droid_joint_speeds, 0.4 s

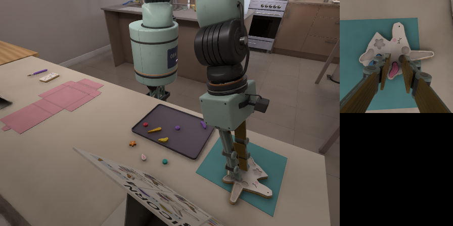R joints 46 53 103 -123 -14 94, 685 -585 44, 34 -7 -94, -26 -97 -2, 28. Torso joints 224. Camera 677 -951 486, -40 67 -62, 86 51 0

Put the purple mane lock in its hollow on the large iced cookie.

[0.00, -0.02, 0.00, -0.05, -0.01, 0.05, 0.90, 0.000]
